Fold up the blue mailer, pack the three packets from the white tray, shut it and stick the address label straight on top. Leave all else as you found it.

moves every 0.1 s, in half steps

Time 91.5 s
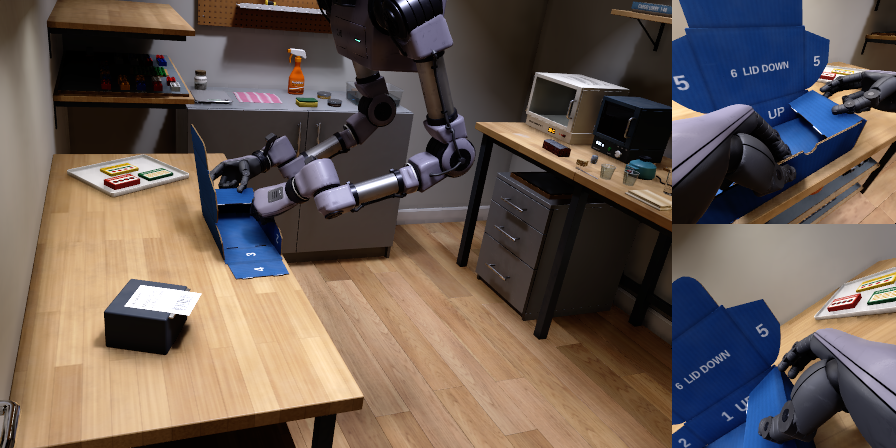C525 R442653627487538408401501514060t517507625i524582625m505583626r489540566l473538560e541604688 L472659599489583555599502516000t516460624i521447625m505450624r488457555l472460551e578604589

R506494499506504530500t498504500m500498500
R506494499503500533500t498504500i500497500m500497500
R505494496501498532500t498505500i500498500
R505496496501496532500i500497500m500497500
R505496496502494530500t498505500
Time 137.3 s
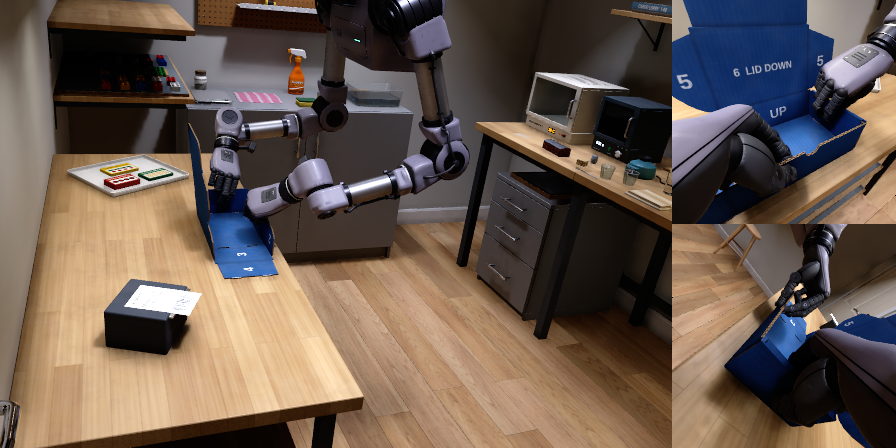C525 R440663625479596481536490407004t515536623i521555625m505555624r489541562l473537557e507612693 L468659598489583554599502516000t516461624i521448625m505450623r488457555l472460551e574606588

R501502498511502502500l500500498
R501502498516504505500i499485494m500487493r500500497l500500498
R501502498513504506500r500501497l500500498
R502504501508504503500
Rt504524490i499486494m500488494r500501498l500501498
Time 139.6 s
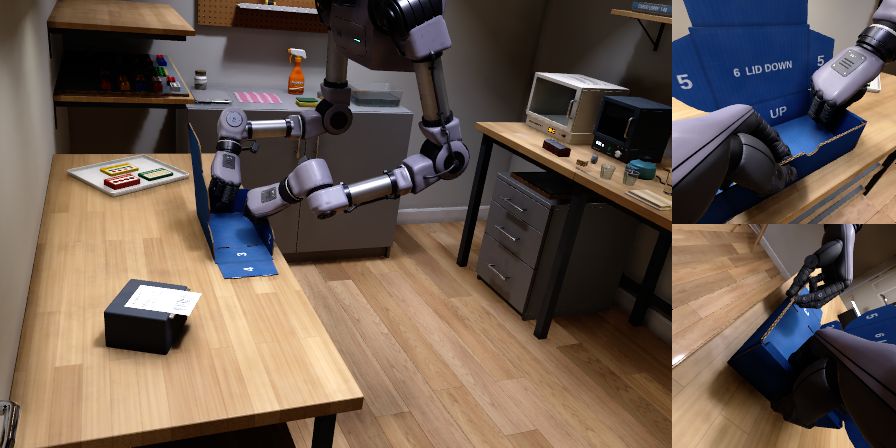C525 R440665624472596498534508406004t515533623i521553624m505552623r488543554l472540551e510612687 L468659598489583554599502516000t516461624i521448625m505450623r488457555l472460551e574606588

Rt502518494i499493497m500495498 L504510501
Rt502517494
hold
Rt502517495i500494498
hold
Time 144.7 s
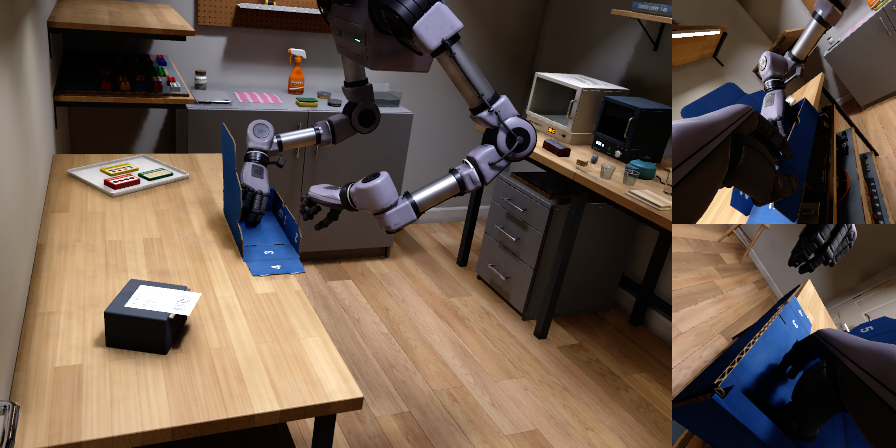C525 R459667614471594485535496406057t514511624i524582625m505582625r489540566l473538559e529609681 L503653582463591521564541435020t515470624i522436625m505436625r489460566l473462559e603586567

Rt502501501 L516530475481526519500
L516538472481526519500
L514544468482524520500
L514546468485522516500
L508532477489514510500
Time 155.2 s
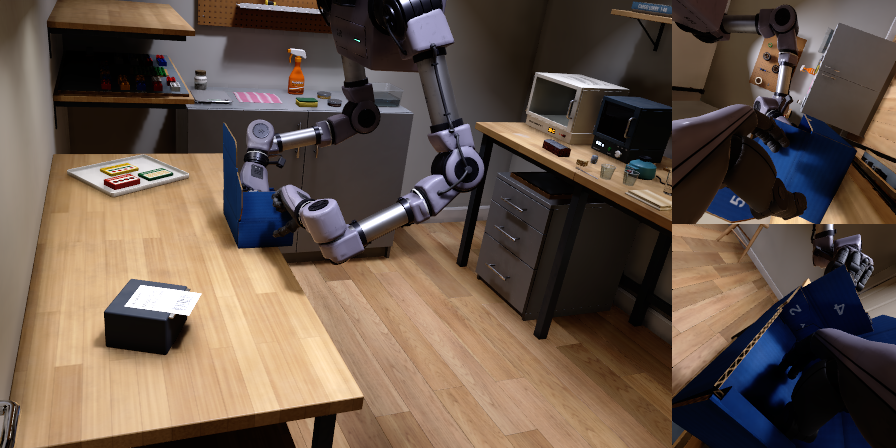C525 R459667614471594485535495406057t515510624i524582626m505582626r489540565l473538559e529609681 L481649574444570545499553415061t515491624i524418625m505413625r489460566l473462560e576603556

L468494520515504467500t501494500i500502500m500502500
L473502523514502468500t501487499i500504500m500506499r500500498l500500498
L479508525509500472500t501480498i500507500m500509499r500500497
L486512525504498483500t501479496i499509499m500512498r500500497l500500497
L492518523498498492500t500488498m500508499r500500497
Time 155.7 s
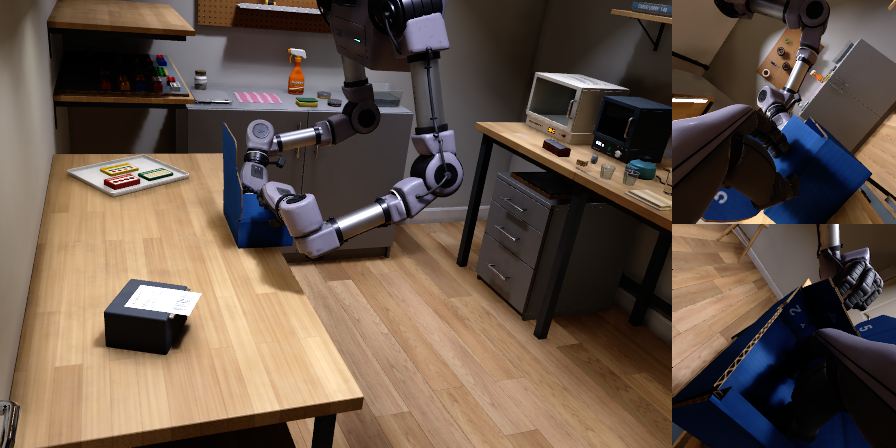C525 R459667614471594485535495406057t515510624i524582626m505582626r489540565l473538559e529609681 L477650580461576552510559420026t516468621i523428624m505426624r489460563l473462557e565607559

L495520518494498498500t499512502i500496501m500500501r500500503l500500502
L498520513491498499500t499513504i500497502m500499502
L500520512488496497500t499510502i500496501
L500518512484494495500t500500501i500501500
L500514507480494494500t500498500i500501500
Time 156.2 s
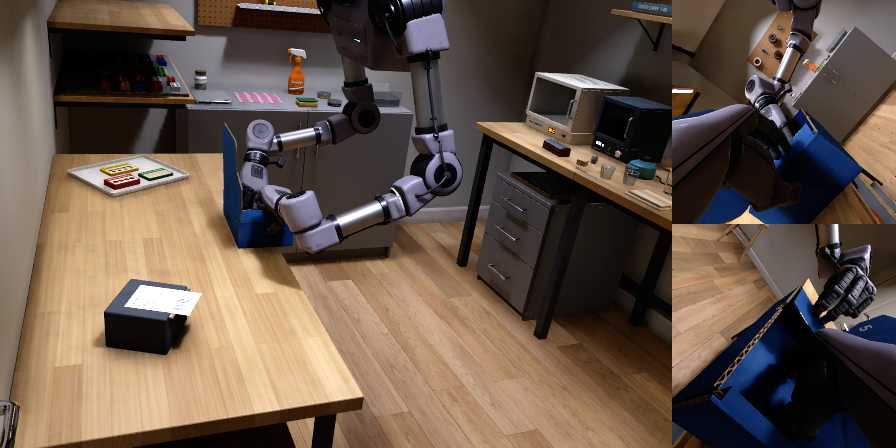C525 R459667614471594485535495406057t515510624i524582626m505582626r489540565l473538559e529609681 L476655583462582542515551415038t515479625i523426625m505426625r489460566l473462559e566608562

L501512506478494493500t500493499i500504500m500503499r500500499
L503512507472492491500t500492498i500505499m500504499r500500498l500500498
L502512508469492489500t500493499r500500497
L502514508467492488500i500504500m500502500l500500498
Rr500500501 L500518507467490488500r500499498
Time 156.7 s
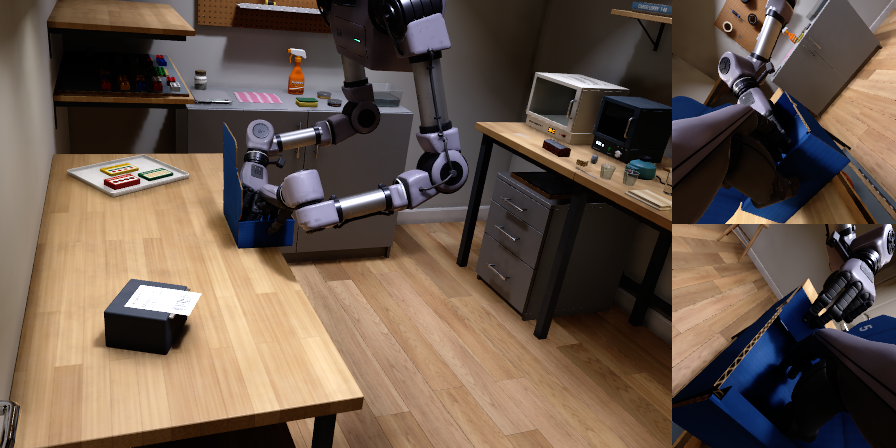C525 R459667614471594485535495406057t515510624i524582626m505582626r489540565l473538559e529609681 L476658584468593517524526406028t515472624i523429625m505430625r489460563l473462557e570607566

L502522508466490490500i500503500
L502526508466490490500
L501526506469492489500t501495499i500505499m500502499
L499524504475494491500t501494498m500503499l500500499
L502514501487496494500t501493498i500505499r500500499l500499499
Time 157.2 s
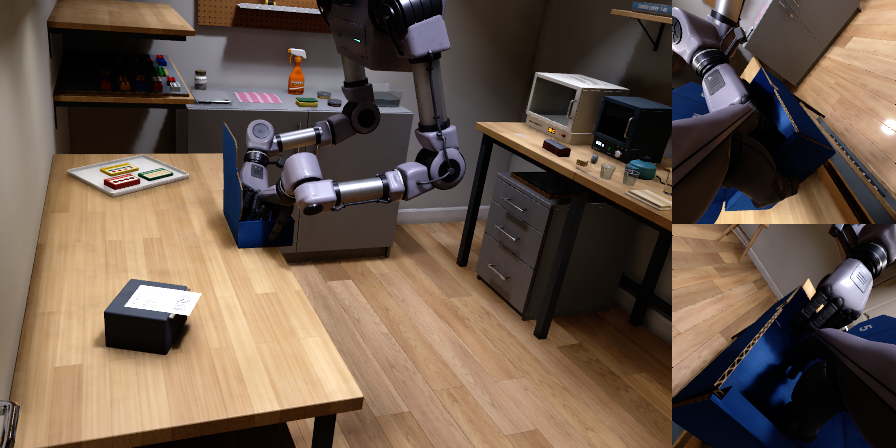C525 R459667614471594485535495406057t515510624i524582626m505582626r489540565l473538559e529609681 L477664584476597490533498405024t515471623i522432625m505432624r489459562l473462556e570608576

L504506498t501492499m500503500r500500498l500499498
L504502493503502502500t501491499i500504500r500500498
L503500492508502503500t502491498i500505499m500503499l500500498
L503498492508502503500t502490497i499508498m500506498r500499499
L504496491508502503500t502490497i499510498m500507498
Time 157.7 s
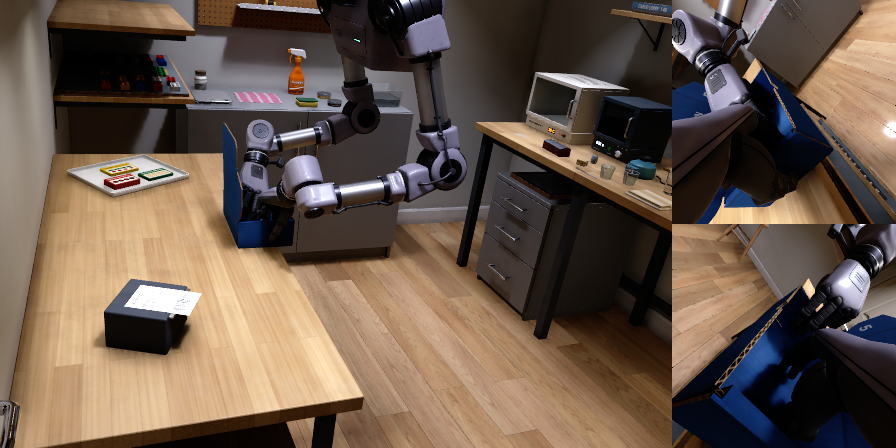C525 R459667614471594485535495406057t515511624i524583626m505582626r489540565l473538559e529609681 L477664583475597494532502405020t515467623i522432625m505433624r488458560l473461554e571608574

L504490491512504503500t501489497m500507498
L504484491516506505500t501489497i499510498m500508498r500500499
Ri500499500 L504486491513504506500t501488496i499511497m500509497l500499500
L502490494509502504500t501487496i499512497m500510497
Lt501487495i499513496m500510496l500499499
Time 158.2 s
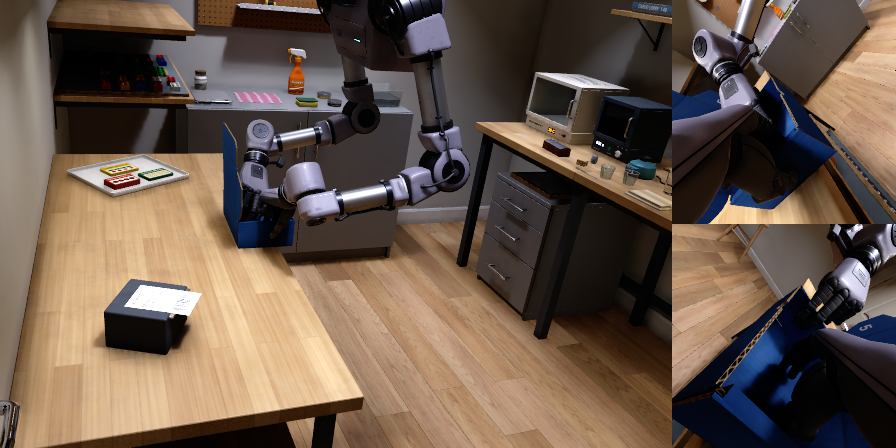C525 R459667614471594485535496406056t515511624i524583625m505582626r489540565l473538559e529609681 L477662583472596505529513405015t515465623i522434625m505435625r488458559l472461554e571607569

Lt502485495m500511496r500500499
Lt502484494i499513496
Lt502483493i499514496m500512495
Lt502482493r500499499l500500499
Lt502481493i499515496m500513495
Lt502480492m500513494
Lt502479491i499515495r500500499
L499498497497500501500
hold
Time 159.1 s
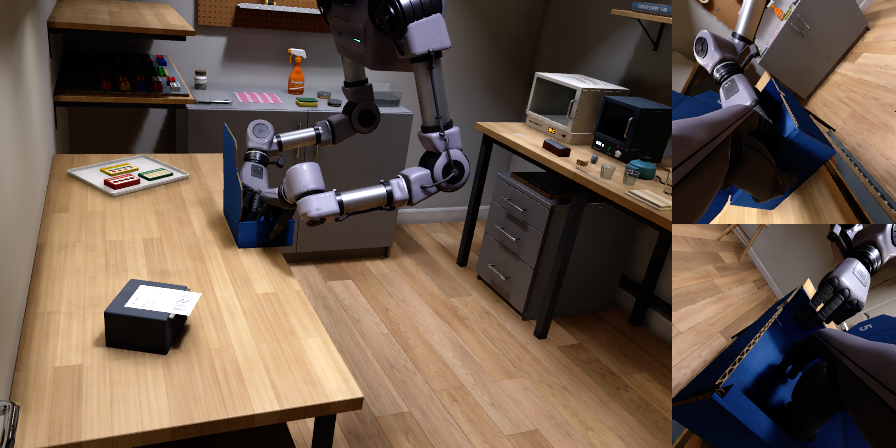C525 R459667614471594485535496406057t515511624i524583625m505582626r489540565l473538559e529609681 L477662583472596504529513405014t515464623i522434625m505436624r488457557l472460552e571607569

L498498499497500501500t502480492l500499499
L497500501496500499500t502483493i499512496m500511495
L499500502t501488496i499508498m500508497
L499502502498498499500t500495499i500503500m500502500l500501500
L498502503497498498500t500499500i500499500m500499500l500501501
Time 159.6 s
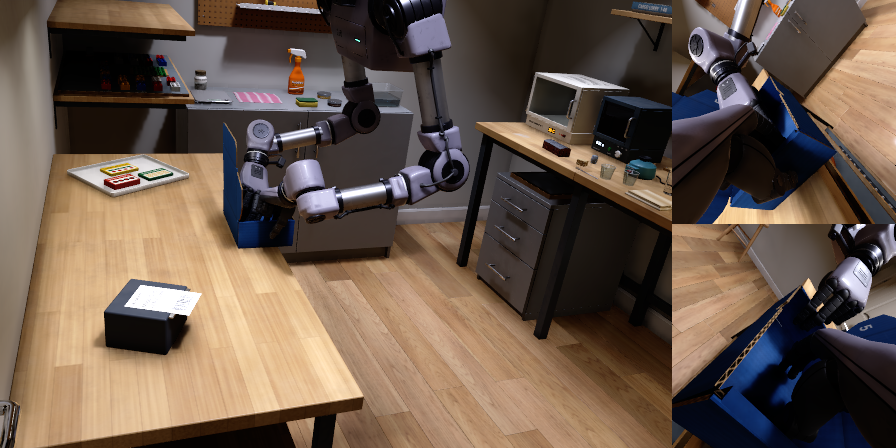C525 R459667614471594485535496406057t515510624i524582625m505582626r489540565l473538559e529609681 L477662583472596502529510405016t515466623i522435625m505436624r488458556l472460551e571607570

L497506505492498497500t500499500i500499500m500499500
L498508506489498498500t500499499i500498500m500498500
L499512509484496495500t500499499
L500512507479494491500t500502501i500503500m500502501r500502507l501502507
L499508504484496495500t501498500i500503499m500501500r500502509
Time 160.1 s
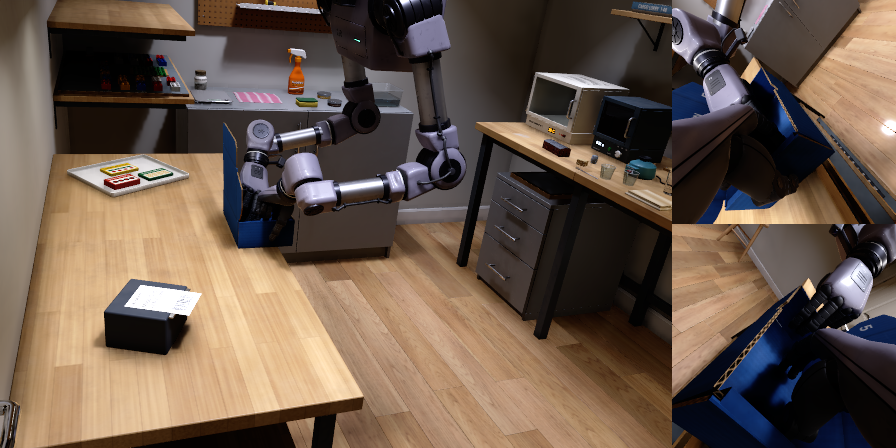C525 R459667614471594485535496406057t515510624i524582625m505582626r489540565l473538559e529609681 L477664584476597489533498406023t514471624i522432626m505434625r488458558l473461554e570608576

L500504500t502489498i500505499m500503499r500501506l500501504
L502502497498500499500t503479493i499508498m500506497r500500499l500499499
L502502497498500499500t503471488i499513496m500511495l500500498
L502502497t503471488i499514496m500512495r500500497l500500498
L502502497498498499500i499515496m500513495r500500497l500500498
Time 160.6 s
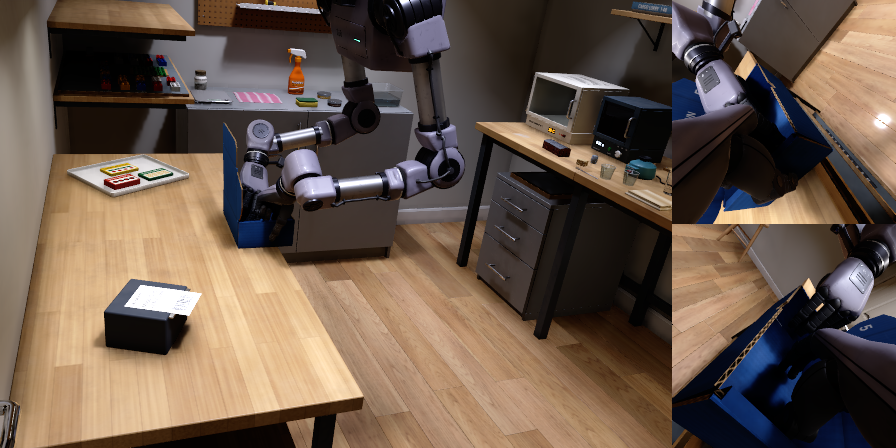C525 R459667614471594485535496406057t515510624i524583625m505582626r489540565l473538559e529609681 L477664584477596486533494406018t515467624i522434625m505435624r489459561l473462556e570608577

L502502497l500500498
L501502496t504473489r500499497l500500498
L502500494500502500500
L503500492502502501500i499511496m500510496r500499498l500499498
L503498492506502502500
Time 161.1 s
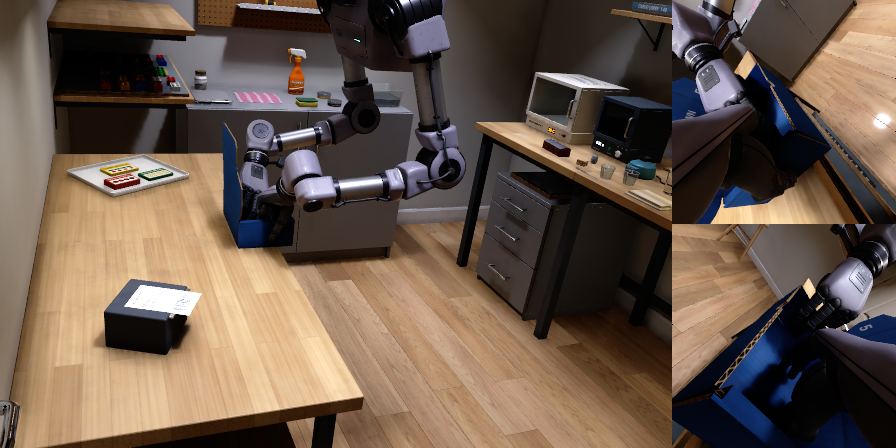C525 R459667614471594485535496406057t515511624i524583625m505582626r489540565l473538559e529609681 L477664583477596486533494406012t515464623i522437625m505438624r488458557l473462553e570608576

L503498492509502504500
L503496492516504505500t504475489i499514496m500512495r500500499l500499499
L503494492520506506500
L503494492522504507500
L503492492523504508500t503474489i499514495m500512495l500499499
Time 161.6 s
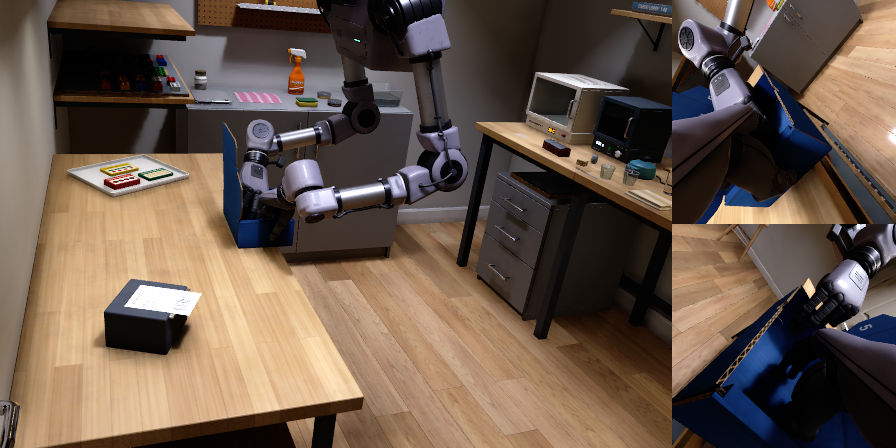C525 R459667614471594485535496406056t515511624i524583625m505582626r489540565l473538559e529609681 L477663583473596500529508405011t515464623i522438625m505438624r488456556l472460552e571607570

L503492492522504507500
L501490491520504506500
L500492493516504505500t503473488i499514495m500513494
L501492496
hold
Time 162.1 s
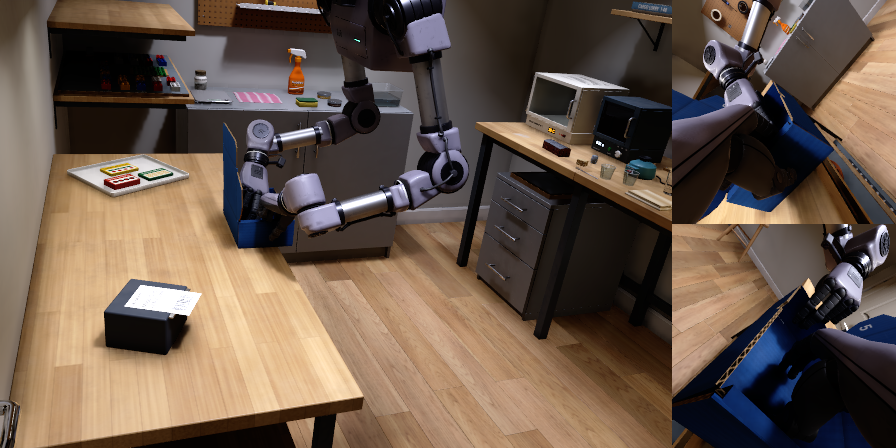C525 R459667614471594485535496406057t515511624i524583625m505582626r489540565l473538559e529609681 L477663582469594514525522406008t515462623i522439625m505439624r488457556l472460551e570607566

hold
hold
L500494500498498499500
L500496500492496497500
L500498500488496497500
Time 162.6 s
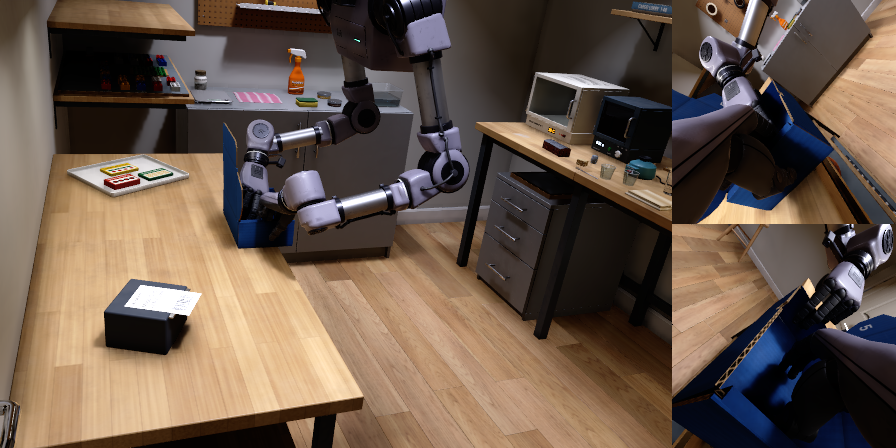C525 R459667614471594485535496406057t515511624i524583625m505582626r489540565l473538559e529609681 L477663582470595509527518405007t515462623i522440625m505440624r488457556l472460551e570607567

L499498502486496496500
L499500502486496496500
L499500502486494496500
L499500502484494495500
L499502502484496495500
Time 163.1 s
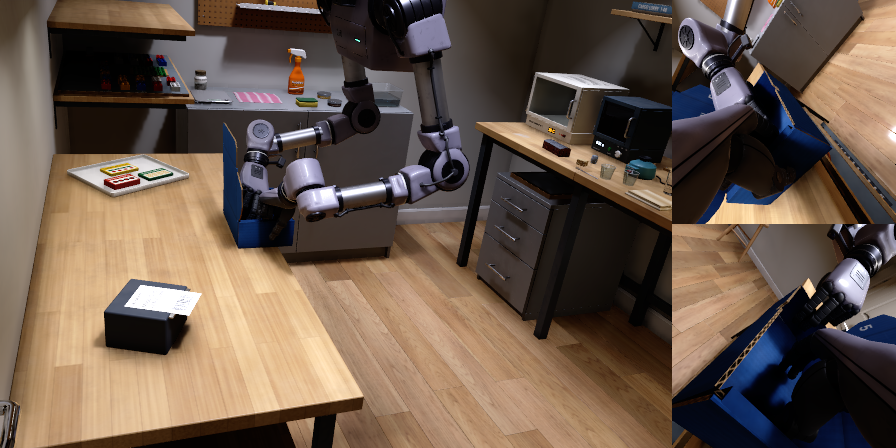C525 R459667614471594485535496406057t515510624i524583625m505582626r489540565l473538559e529609681 L477663582474596495531504405005t515461623i521441624m505441623r488457555l472460551e571607571

L499502502491498496500
L499500502495498497500t503475488i499509497
hold
hold
L500500500502500501500t502476489m500509496
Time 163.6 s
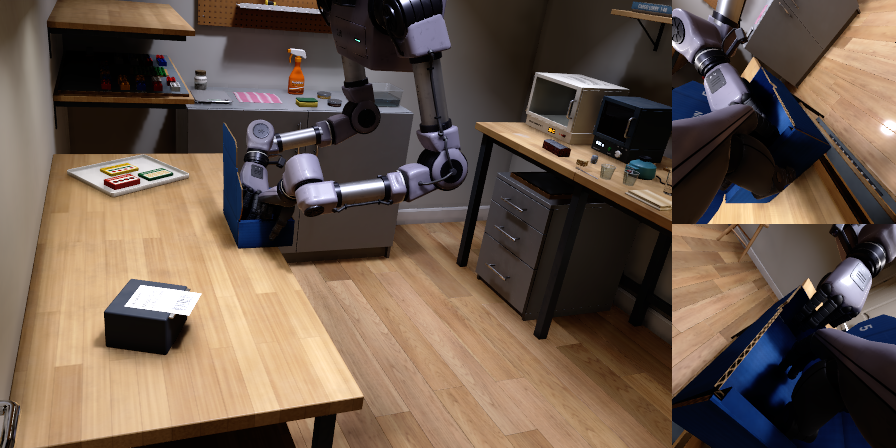C525 R459667614471594485535496406057t515510624i524582625m505582626r489540565l473538559e529609681 L477663582476597492532500405004t515461623i521442624m505442623r488457555l472460551e571608573

Lt502483493i500506498m500506498
L501500498t501494498i500502499m500502499
Lt501500500i500499500m500500499
L501500498502500501500t500501500m500500499
Lt500499500m500501500
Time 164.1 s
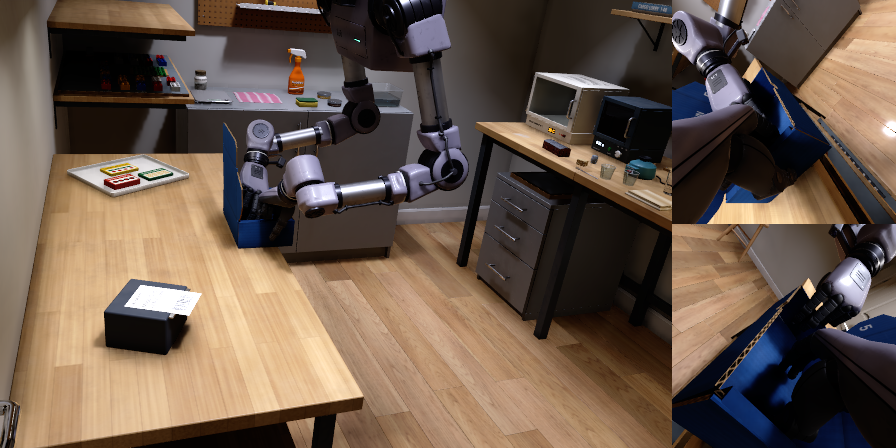C525 R459667614471594485535496406057t515511624i524583625m505582626r489540565l473538559e529609681 L477663582475597493532501405008t515463624i522440624m505440623r488457556l472460551e571607572

Lt500499500m500501500
Li500499501m500498502r500503510l501503509
L501500498502502501500t501490497i500503500m500502500r500502508l501503507
Lt502482493i499508497m500506497r500500503l500501503
L500502500503500499500t503475489i499512495m500511495r500499498l500500498
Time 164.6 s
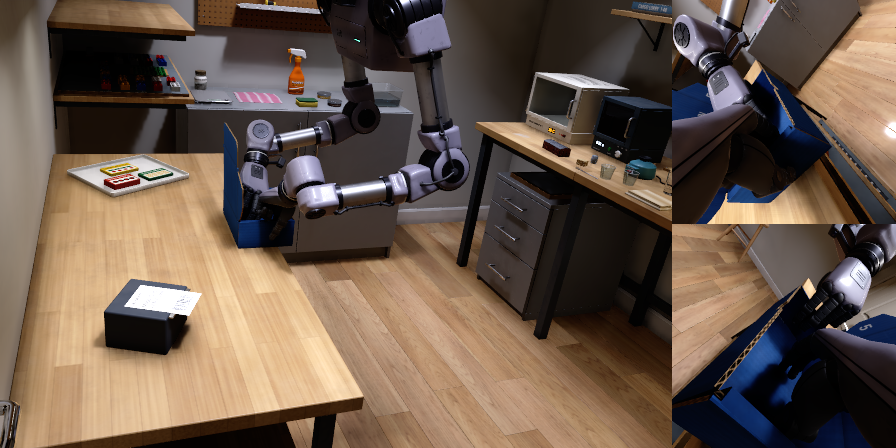C525 R459667614471594485535496406057t515510624i524582625m505582626r489540565l473538559e529609681 L478663582474596494531502405005t515460623i522441625m505440624r488459561l473462557e571607572

Lt503476489i499512495m500510495r500499497
L500500500503500499500t504475488i499512495m500510495l500500498
L500500500506502502500i499512496r500499497l500500498
L500498500509504504500l500499498
L500498500511504505500r500499498l500499498
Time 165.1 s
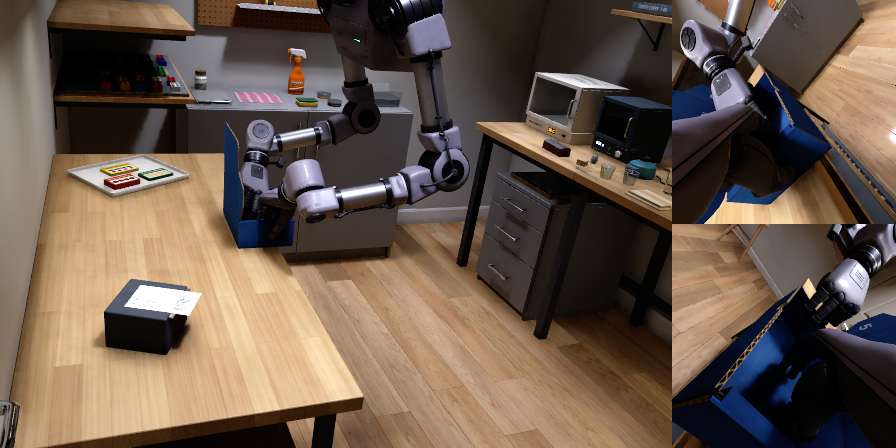C525 R459667614471594485535496406057t515510624i524582625m505582626r489540565l473538559e529609681 L478663582473596499530507405004t515460623i522441625m505441624r488457557l473462553e571607570

L500498500508502503500
L499498502502500501500
L498500503492496497500r500500499l500499499
L499500504484494495500
L499500504486496496500
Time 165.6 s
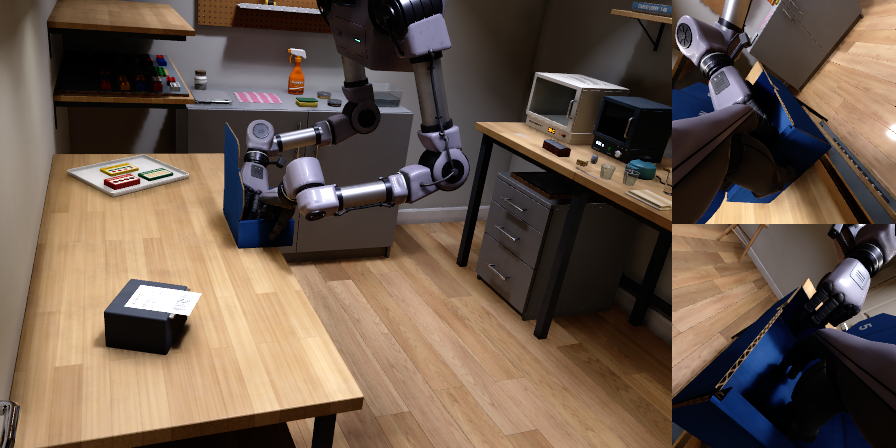C525 R459667614471594485535496406057t515510624i524582625m505582626r489540565l473538559e529609681 L477663582475597494532502405004t515460623i522441625m505441624r488457556l472460552e571607571

L499502504492498497500
hold
hold
L498512503492500497500
L497520505489502495500
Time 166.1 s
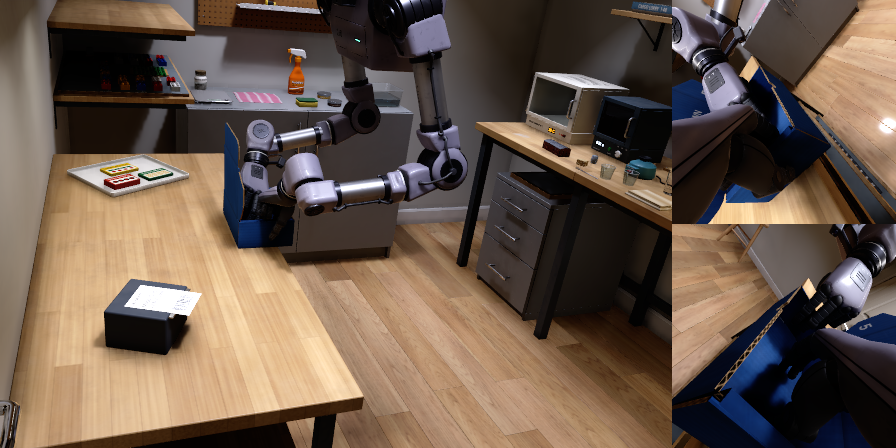C525 R459667614471594485535496406057t515510624i524582625m505582626r489540565l473538559e529609681 L477663582476596489532497405004t515460623i521442624m505442623r488457556l472460552e571608574

Lt504477490i499511496m500508497l500499499
L499516502503500499500t503479491i499508497m500506498
L500510500506500502500t503483494i500506498m500504500
Rr500500499 L500506500506500502500t502488496i500504499m500502500
L499504502504500501500t501496499i500501500m500501500
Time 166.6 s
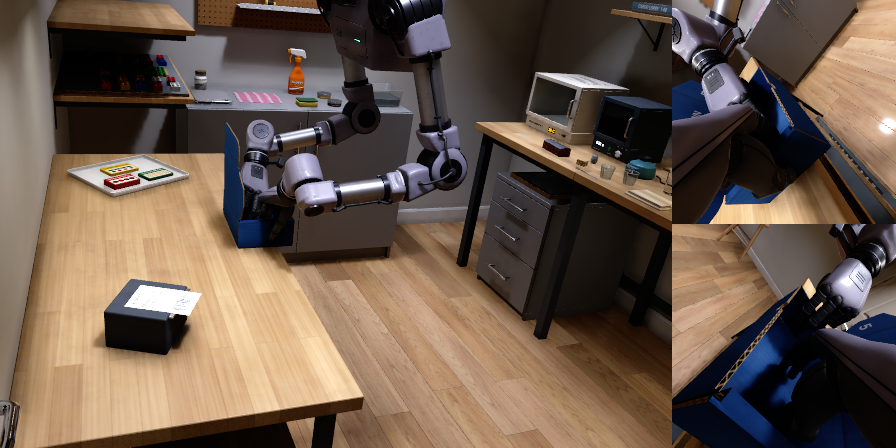C525 R459667614471594485535496406057t515510624i524582625m505582626r489540565l473538559e529609681 L477664582475596491531499405005t515462624i521442625m505442623r488457556l472459551e571608574

L499498502t500499500i500501500m500500499
L499488502t500500499i500500499
L500474500t500498499
L501456498t500498499i500499500
L502442497t500500499i500497501m500498500
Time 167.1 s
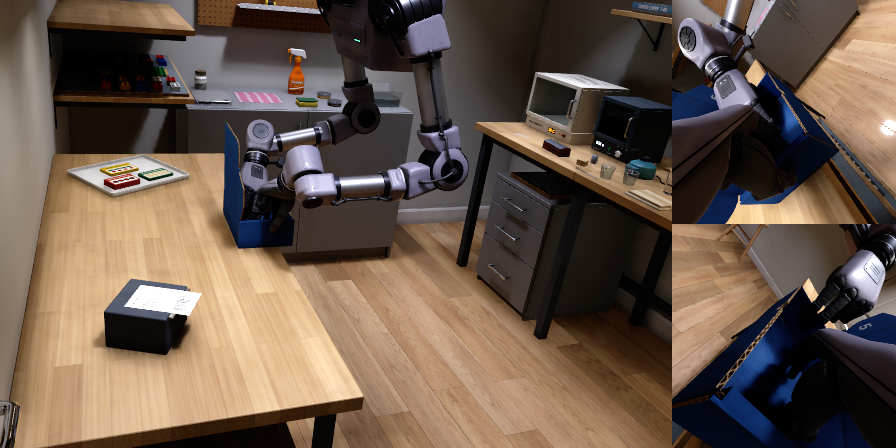C525 R459667614471594485535496406057t515510624i524582625m505582626r489540565l473538559e529609681 L477657582475597491531500405008t515464624i522441624m505441623r488457556l472459551e571608572

L502442494t500505500i501493501m500493501r500501501l500501502
Rr500500501 L503452492i500497500m500494501r500502504l500502503
L505464489504498498500t500507500i500495500m500493501r500501505l500501504
L506476483507494497500t500504500m500496501r500501505l500501505
L507484478512490493500t500506500i501494500m500494501r500501505l500501504
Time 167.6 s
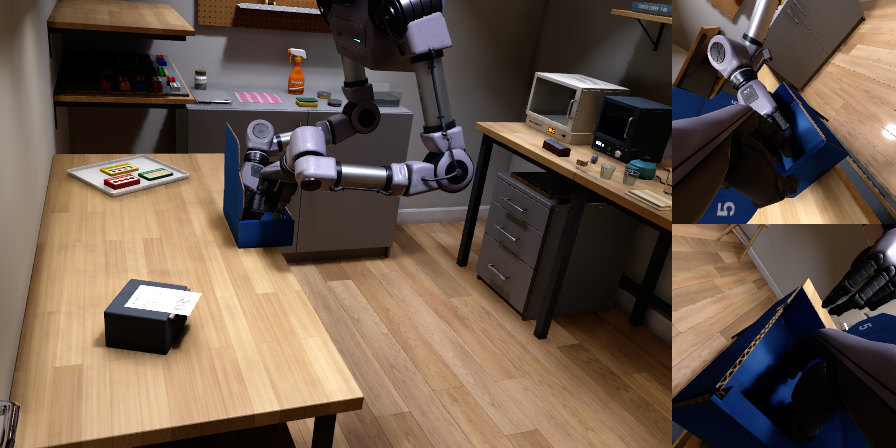C525 R459667614471594485535496406057t515510624i524582625m505582626r489540565l473538559e529609681 L478647580477597494534502406024t514471623i522433625m505432624r489459562l473461556e572606565

L510486478517486489500t501504501i500497501m500496501r500501505l500501504
L511486476521482485500t501505501i500497501m500496501
L512488474525480483500i500498500
L510492473526478481500t500502500m500499500
L509494472526478481500
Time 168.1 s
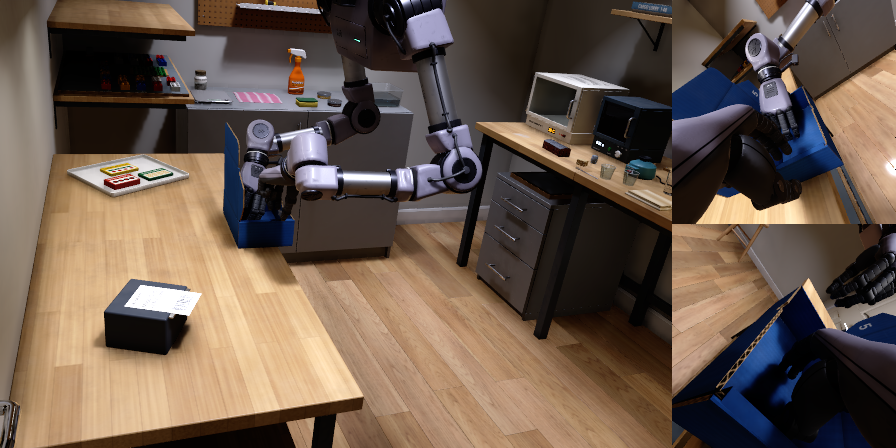C525 R459667614471594485535496406057t515510624i524582625m505582626r489540565l473538559e529609681 L482644574491599512551515415034t515477624i523429625m505427625r489460566l473462559e573603551

L506494476525478483500t500501500m500501500
L505494474525478483500t500501500i500499500
L503494473525478483500
L501496472525478483500t500501500m500499500
L498496470525478483500t500501500m500499500
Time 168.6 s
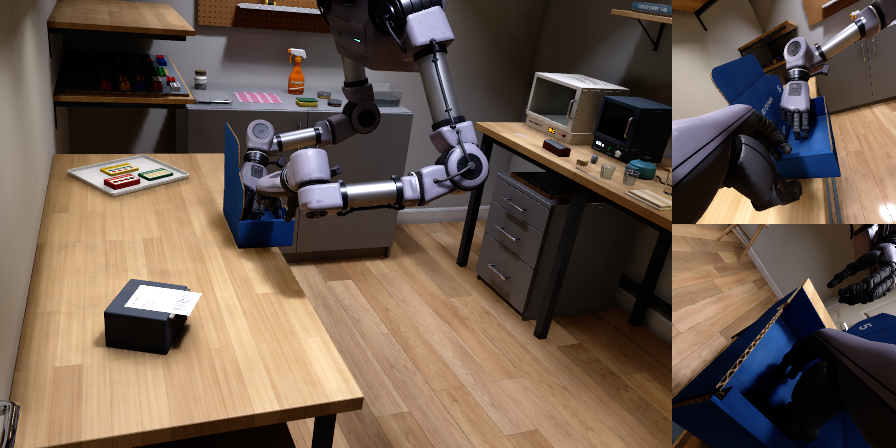C525 R459667614471594485535496406057t515510624i524583625m505582626r489540565l473538559e529609681 L483642568502594534569524432035t515478624i523428625m505428625r489460566l473462559e574599543

L494498470525478483500t500501500i500499500
L489500469525478483500t500501500
L487502468525478483500t500501500i500499500m500499500
L487502468525478483500t500501500
L485502469525478483500t500501500i500499500
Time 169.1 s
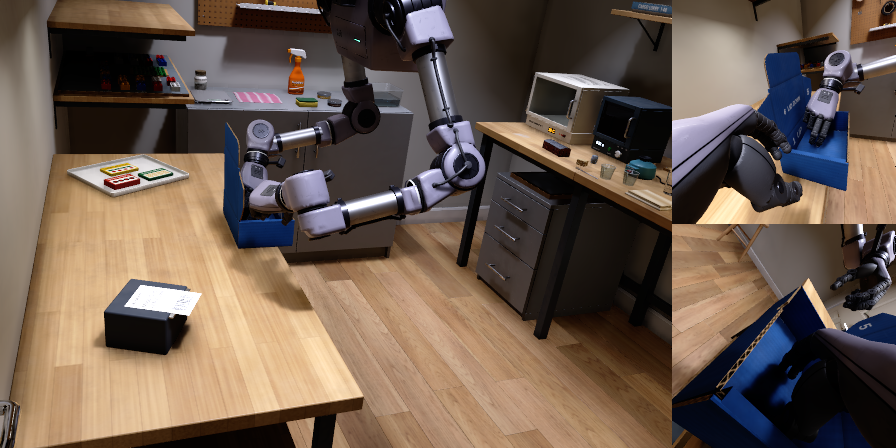C525 R459667614471594485535496406057t515510624i524583625m505582626r489540565l473538559e529609681 L480641560506582556585525453038t515479624i523427625m505426625r489460566l473462559e571598539

L486502470524480485500t500501500
L485502471521482485500t500501500i500499500m500499500
L488502475519484486500t500501500
L491502480517486489500
L496502488509492494500
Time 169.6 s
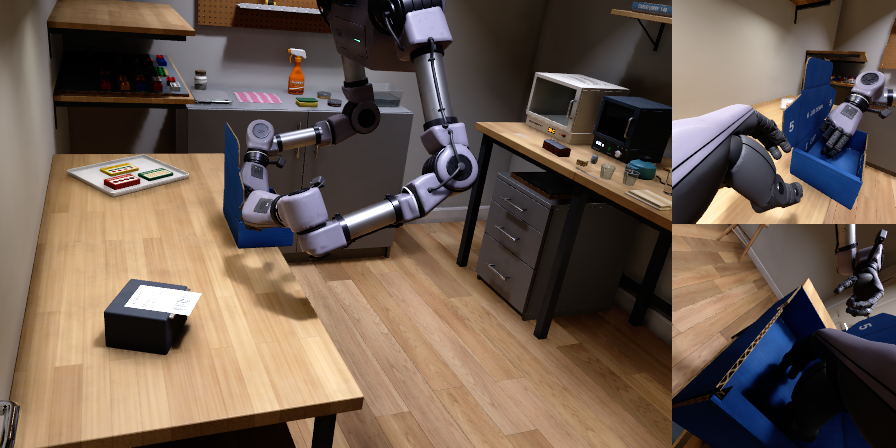C525 R459667614471594485535496406057t515510624i524582625m505582626r489540565l473538559e529609681 L477641554506570571593522471040t515480624i523426625m505426625r489460566l473462559e567599537

hold
L500500500500500500500
hold
L497502501501498498500t500501500
L484504499510492492500
L469506499517484485500i500499500
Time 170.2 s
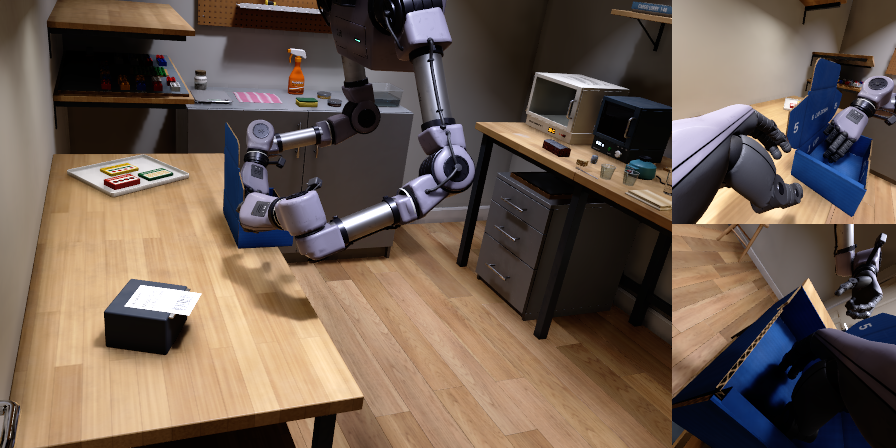C525 R459667614471594485535496406057t515510624i524582625m505582626r489540565l473538559e529609681 L474641554506566575595519476040t515481624i523426625m505426625r489460566l473462559e566600538

L462508497522480481500
L459508497525480480500t500501500m500499500
L457508496525478480500
L456510498526478479500t500501500i500499500m500499500
L455510499525478480500
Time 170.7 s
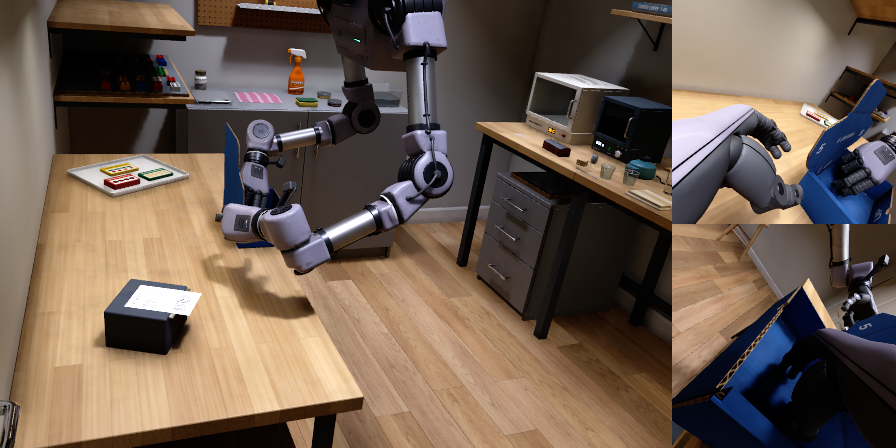C525 R459667614471594485535496406057t515510624i524582625m505582626r489540565l473538559e529609681 L463643554501547589600504497042t515482624i523424625m505424625r489460566l473462559e556604542

L453508503522480481500t500501500m500499500
L452508507517484485500
L455508514512488489500t500502500i500499500m500498500
L455504535m500499500
L463502553501498498500i500498500m500499500
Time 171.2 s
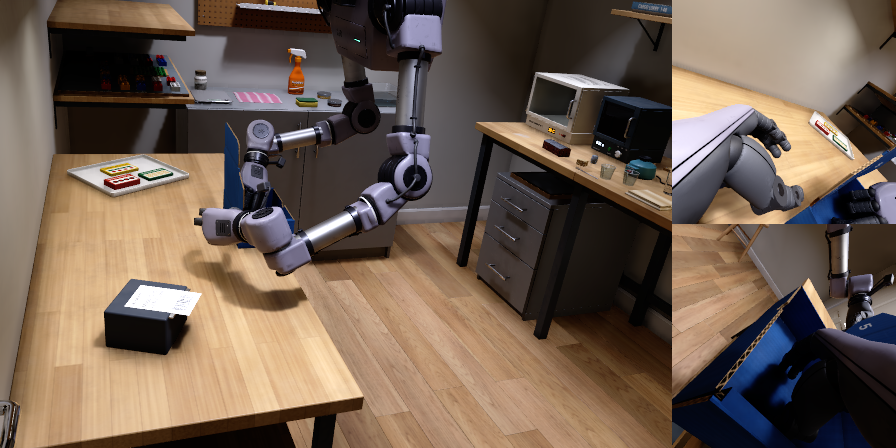C525 R459667614471594485535496406057t515510624i524582625m505582626r489540565l473538559e529609681 L450644560495536593599493508046t515484624i523423625m505423626r489460566l473462559e547608548

L493498548t500503500i500497500m500497500
L526498534t500501500i500498500m500499500
L546498528t500504500i500496500m500496500
L548496529t500502500i500499500m500499500
L541498539t501506500i500497500m500497500
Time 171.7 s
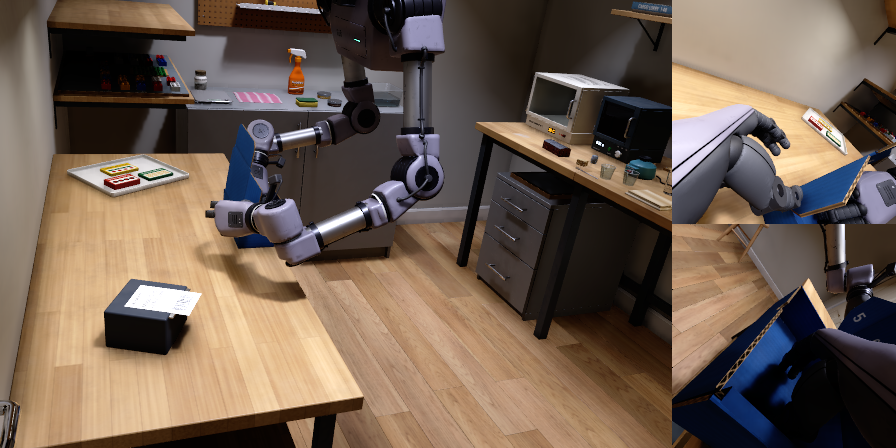C525 R459667614471594485535496406057t515510624i524582625m505582626r489540565l473538559e529609681 L457643569495536593599493508048t514482624i524419625m505419626r489460566l473462559e554609554

L530498549t501506501i500500501m500500499
L513494554t502507501i500500501
L499486549t502502501i500502500m500502500
L490480541t501498500i500501499m500500501
L488476533t501490499i500503499m500503500r500500499l500500499
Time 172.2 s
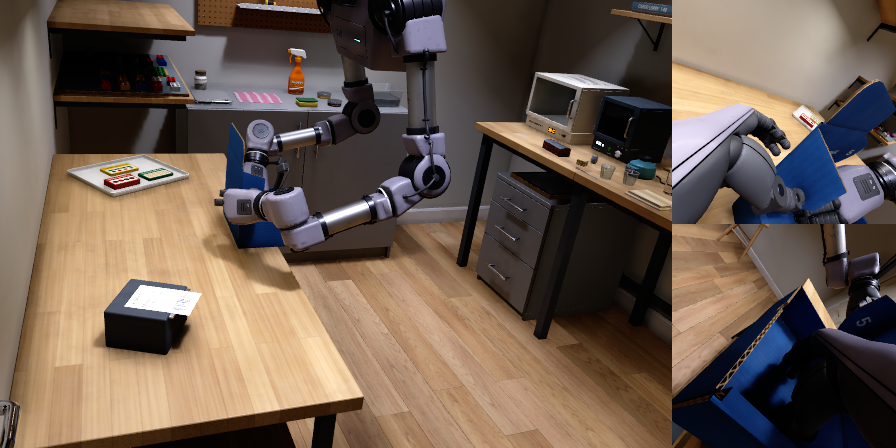C525 R459667614471594485535496406057t515510624i524582625m505582626r489540565l473538559e529609681 L459640581495536593599493508051t514486625i523420625m505420625r489460566l473462559e559609561

L489478521500498500500t502481497i499507499m500507498r500500497l500500497
L493480514t502488499i500504500m500505499
L495482508500496500500t501495500i500503500m500503500r500500497l500500498
L495482508500494500500t501498500i500502500m500502500
L496486507500494500500t501497500i500503500m500503500
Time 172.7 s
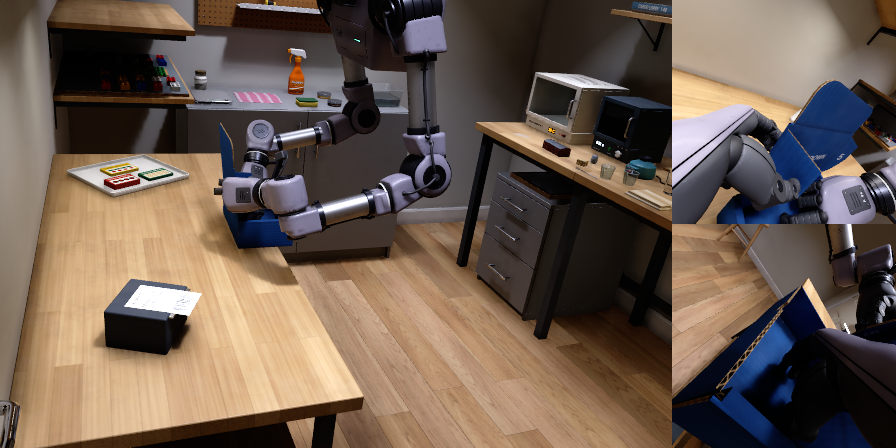C525 R459667614471594485535496406057t515510624i524582625m505582626r489540565l473538559e529609681 L457635584492536593599493511034t514475624i523426625m505427624r489459562l473462556e560610564

L497490505500494500500t501496499i500503500m500503500
L498494503500494500500t501496499i500503500m500503500
L499498502500494500500t501495499i500503500
L497500501500494500500m500502500
L497500501500494500500
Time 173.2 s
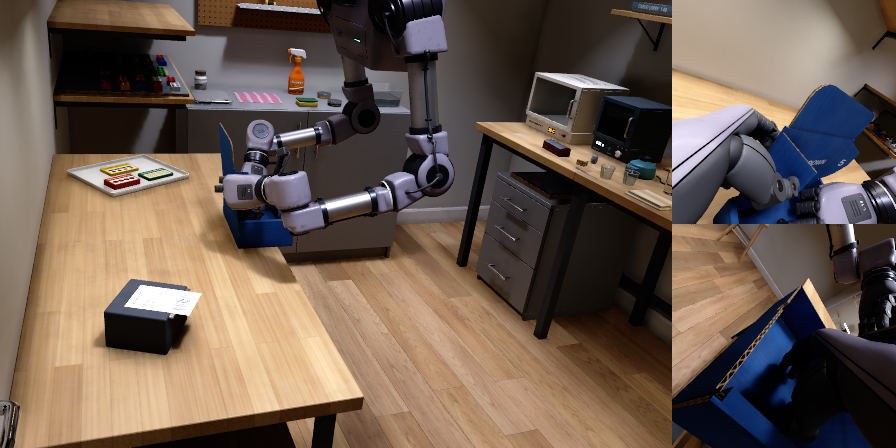C525 R459667614471594485535496406057t515510624i524582625m505582626r489540565l473538559e529609681 L456634584487537592598493516028t515473623i523429625m505430624r489460562l473462556e562610565

L499500502500494500500t501496500i500502500
L499500502500494500500t501495500m500501500
Li500503499m500502500
L500500500500496500500t501494499i500504499m500503500
L502502501500494500500t501494499m500503500
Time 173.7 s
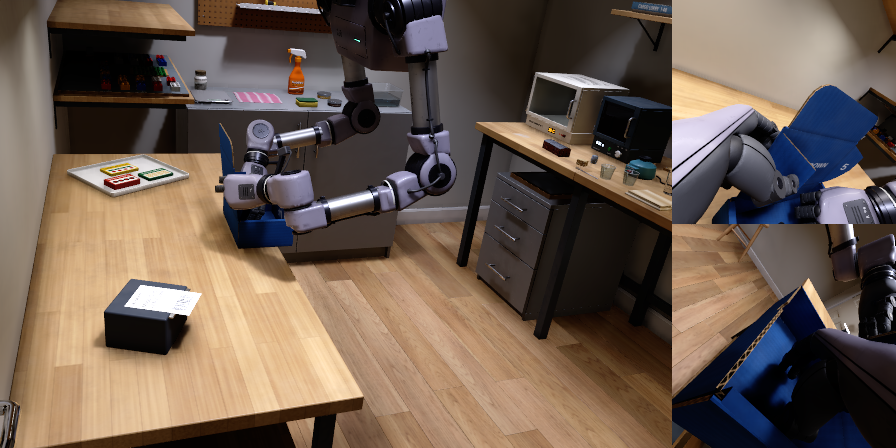C525 R459667614471594485535496406057t515510624i524582625m505582626r489540565l473538559e529609681 L456634585483537592598493521023t515470624i522432625m505433624r489460562l473462556e564609567

L503502502500494500500t501493498i500504499
Lt501492498i500504500m500503499r500499499l500499499
L503502499500498500500t501492498i500505500m500504499
Lt501492498i500505499m500505499
Lt500492498i500506499m500506499r500500499l500500499
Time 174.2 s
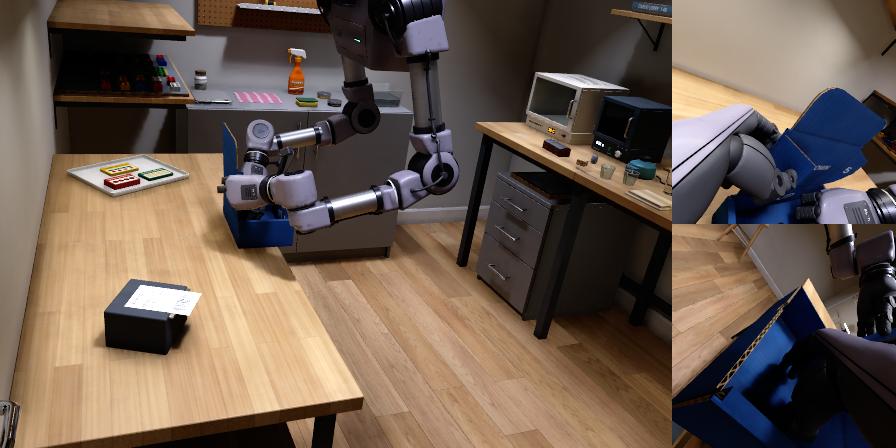C525 R459667614471594485535496406057t515510624i524583625m505582626r489540565l473538559e529609681 L456634585481536591597493523013t516464623i522436624m505436624r488459561l473461555e565609568

Lt500491498i500506499
Lt500491497i500506499m500506498r500500498l500500498
Lt501490497i500506499m500507498r500499498l500499498
Lt501491497i500506498m500507497r500499498
Lt501491497i500506498m500507497
R502522501 Lt501489496i500507498m500508497r500500499l500500499
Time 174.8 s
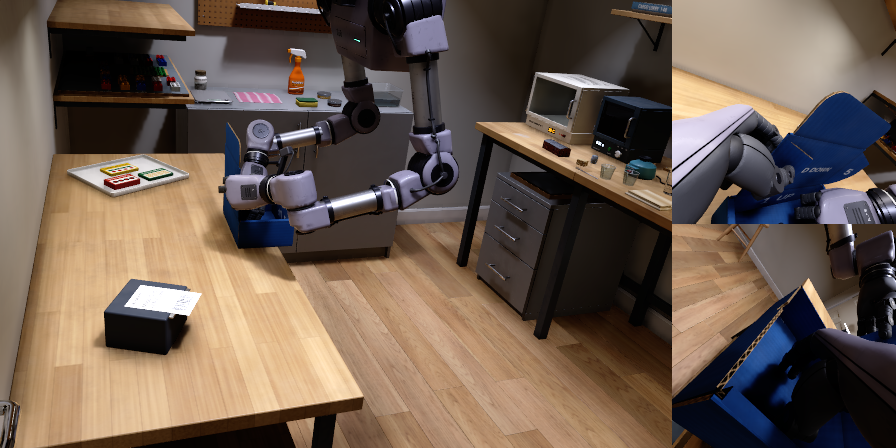C525 R459667614471594485535496406057t515511624i524583625m505582626r489540565l473538559e529609681 L456634585481536591597493523004t515459622i522441624m505441623r488458558l472460553e565609568

R503502502500500500500 Lt501488496r500500499
R508478503499502497500 Lr500499498l500499499
R510448499499500490500t501500500 L503500499t501487495
R508424495501498479500t500499500i500501500m500501500 Lt501489496
R505412496502496468500t500497500i500503500m500503500 Lt501488496i499508498m500509497
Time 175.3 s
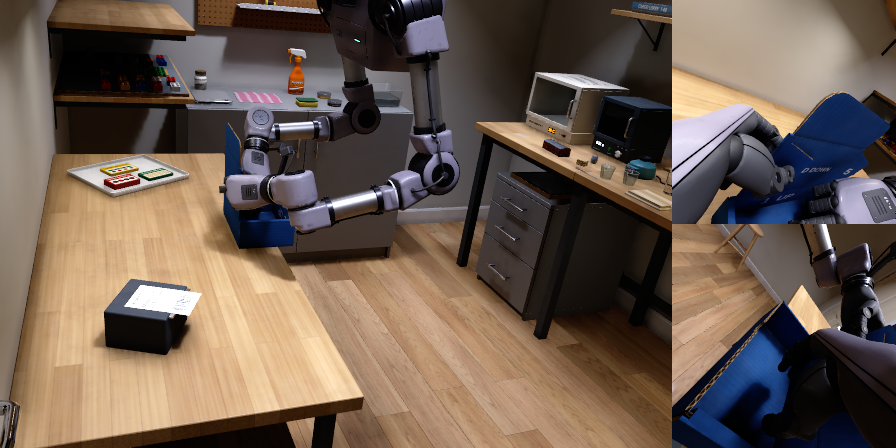C525 R461656614480597486534493406056t515511624i524583626m505583626r489540565l473538559e529609680 L456634585481537591597493523003t515459622i522441624m505441624r488457556l472460551e565609568

R506408506500496464500t500498500i500501500m500502500r500500501
R502432537494500484500t500497500i500502500m500502500
R501460568488506511500 Lt502485494i499508497m500509496
R499478593490508527500t500499500
R492482600491506532500m500501500
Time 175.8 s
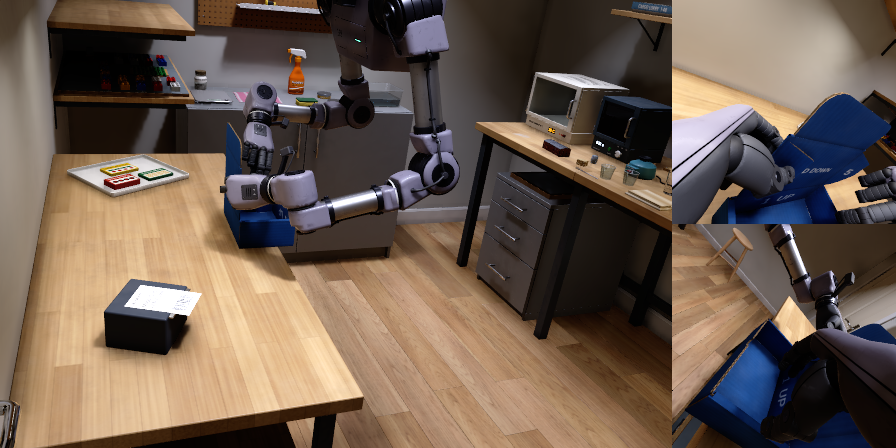C525 R461642628479596480532487406062t515508624i524585626m505585626r489540566l473538559e526609697 L456634585481536591597493523003t514460623i521442625m505442624r488457556l472460551e565609568

R479486598494504532500
R471490596494506527500
R460494591497508522500
R450498587497512519500t500499500i500501500
R441500579495518516500
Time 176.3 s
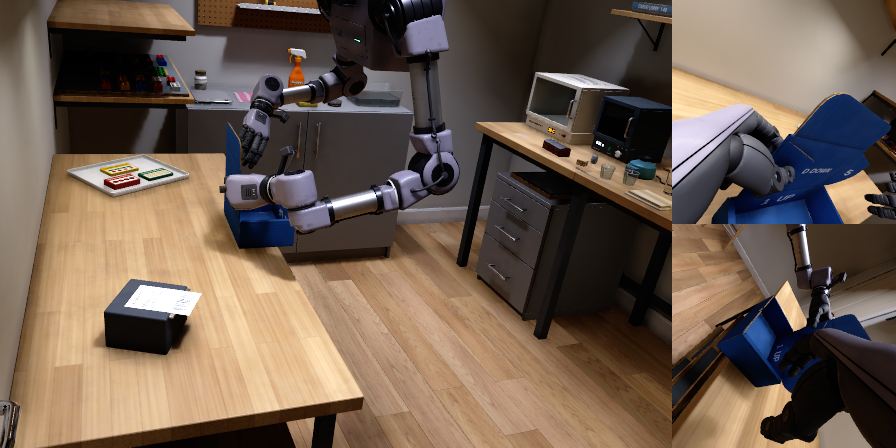C525 R451640651458588478527489404063t515508624i524586626m505586626r489540566l473538559e520593735 L456634585481537591597493523003t514460623i521442625m505442624r488457556l472460551e565609568

R436502576494526513500
R430504567491536511500
R425504556485546509500m500501500
R422504547477558509500
R417506539471568508500
